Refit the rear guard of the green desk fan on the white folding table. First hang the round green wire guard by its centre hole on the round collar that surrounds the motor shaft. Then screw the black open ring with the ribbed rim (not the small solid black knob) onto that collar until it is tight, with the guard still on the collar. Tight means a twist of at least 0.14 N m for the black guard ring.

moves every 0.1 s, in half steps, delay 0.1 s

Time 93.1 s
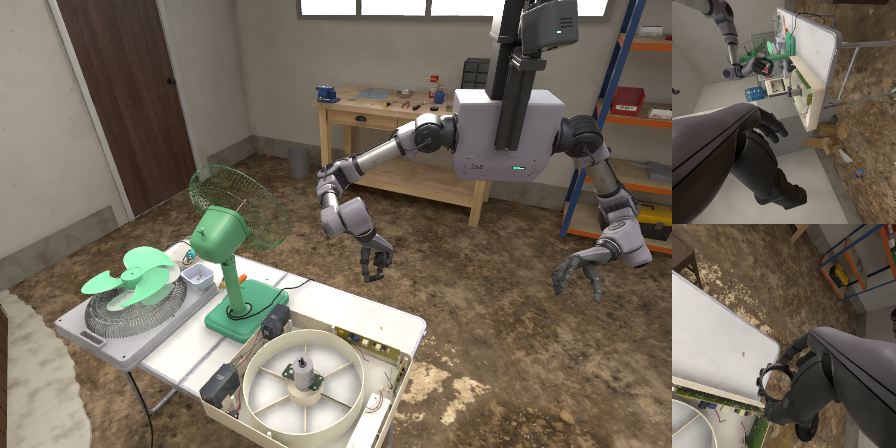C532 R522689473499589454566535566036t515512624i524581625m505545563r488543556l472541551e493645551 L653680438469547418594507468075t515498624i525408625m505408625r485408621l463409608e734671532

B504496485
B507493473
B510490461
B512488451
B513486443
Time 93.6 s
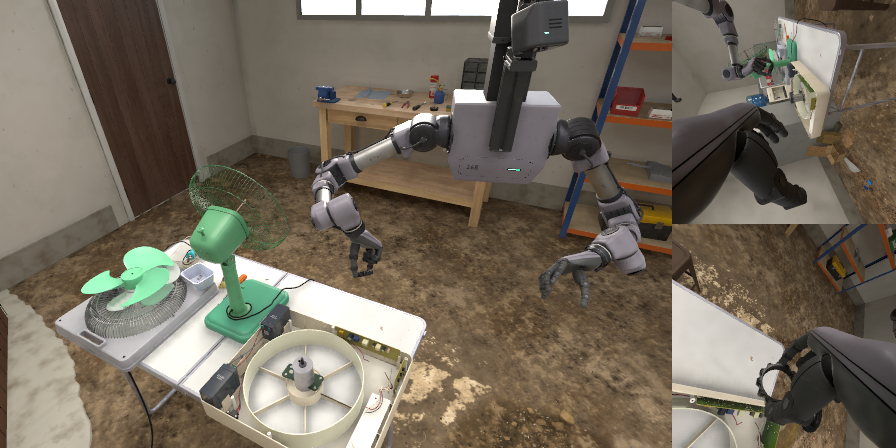C532 R512689480495589454572535560036t515512624i524581625m505545563r488543556l472541551e490645559 L639680434461547421591507460075t515498624i525408625m505408625r485408621l463409608e729671522

B515483434
B517481428
B518480424
B519479419
B519478417
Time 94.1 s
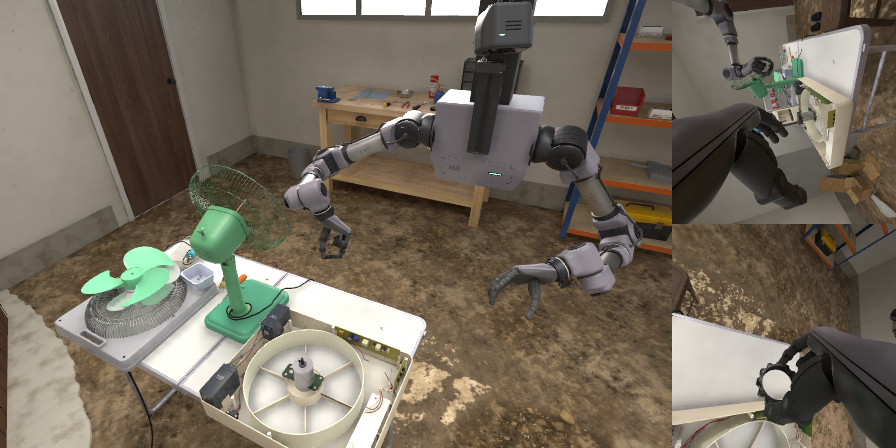C532 R488689504484589457585535540036t515512624i524581625m505545563r488543556l472541551e487645584 L600680427443547433578507438075t515498624i525408625m505408625r485408621l463409608e710672492

B519479419
R502500500 B518479419
B518480422
B516482429
B515483434
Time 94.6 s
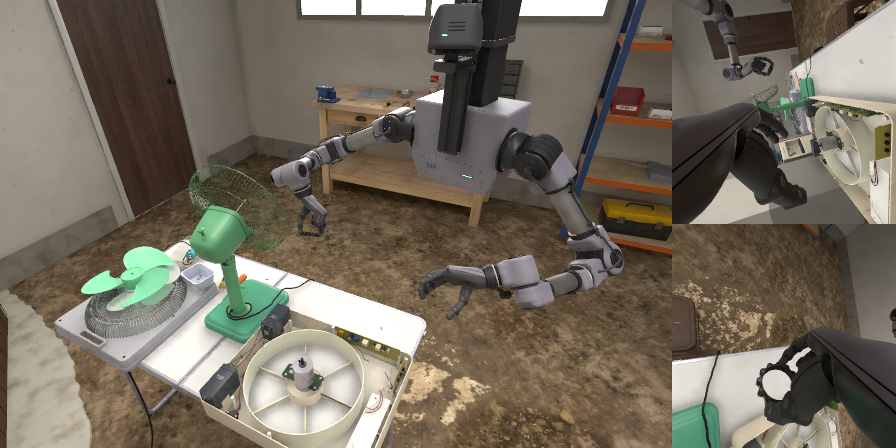C532 R469689538473589463593535514036t515512624i524581625m505545563r488543556l472541551e491645616 L554680433426547452557507418075t515498624i525408625m505408625r485408621l463409608e678672463

B513485443
B512488452
B509491462
Rt501518498 B507494473
B504496485
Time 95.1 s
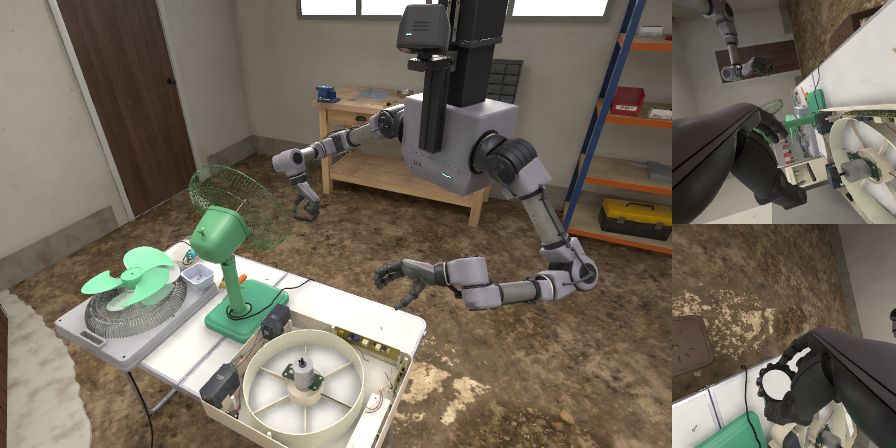C532 R463689561466589469594535497036t515512624i524581625m505545563r488543556l472541551e499645636 L527680443419547466542507409075t515498624i525408625m505408625r485408621l463409608e653672449

hold
hold
hold
hold
hold
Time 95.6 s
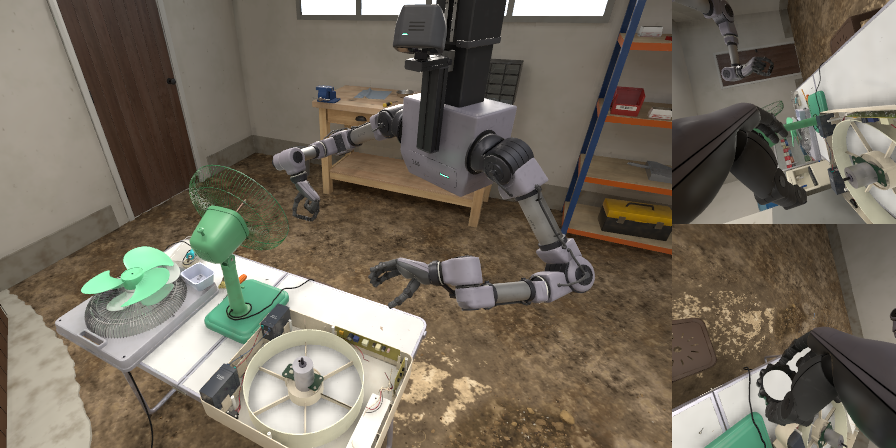C532 R463689563466589469594535496036t514512624i524581625m505545563r488543556l472541551e500645638 L525680444418547468540507409075t515498624i525408625m505408625r485408621l463409608e649671447

R466478482491492516500
R432454461481482532500
R417438454477478541500t504518498
R417434454477478543500
R421428457479480542500
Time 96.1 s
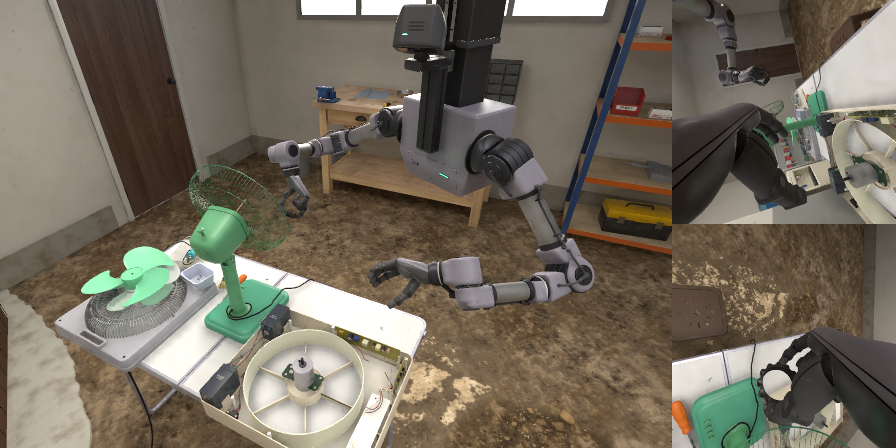C532 R449679555452575454584554501036t514512624i524581625m505545563r488543556l472541551e497645635 L525680444418547467540507409075t515498624i525408625m505408625r485408621l463409608e649671448

R426424461483480542500
R430418462484480544500
R432416463484480546500
R441426466490480545500
R449440463496482545500
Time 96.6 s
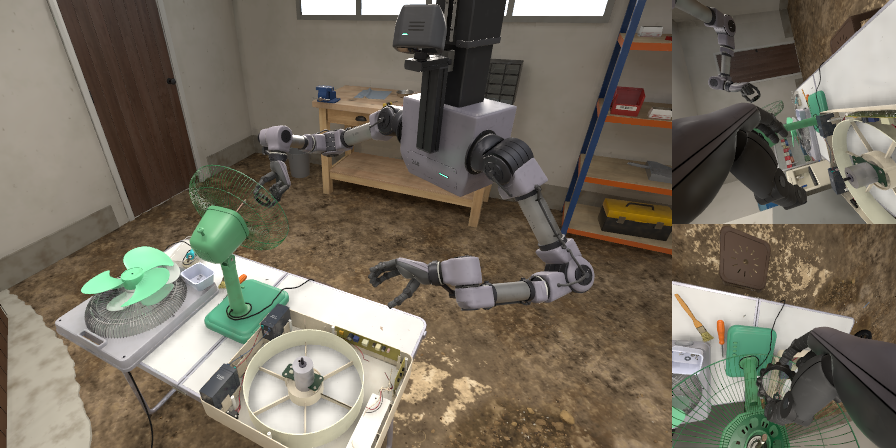C532 R430658545440546435557582504036t515512624i524581625m505545563r488543556l472541551e490644630 L525680444418547468540507409075t515498624i525408625m505408625r485408621l463409608e649671448

R460472456506484546500
R471504450514484546500
R479520451520484545500
R481522453520486545500
R480520457520488543500
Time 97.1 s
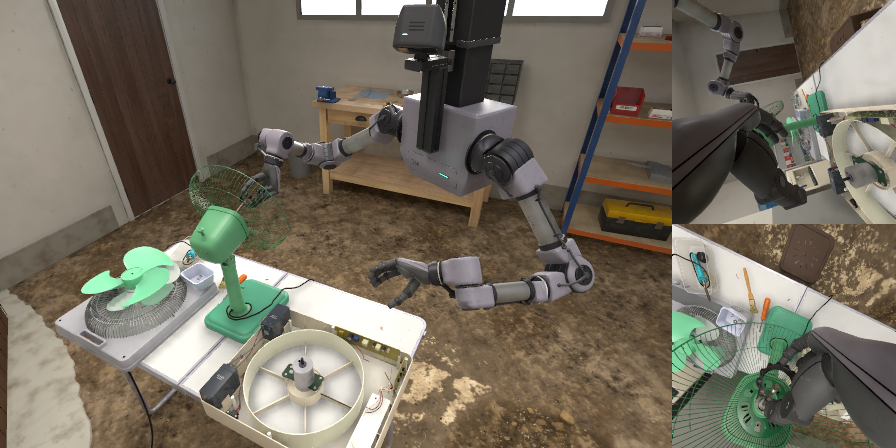C532 R421654533437528428519596520036t515512624i524581625m505545563r488543556l472541551e487652618 L525680444418547467540507409075t515498624i525408625m505408625r485408621l463409608e649672448

R480520459520488541500
R483520462519488537500
R484518466516490534500
R490512479510494521500
hold
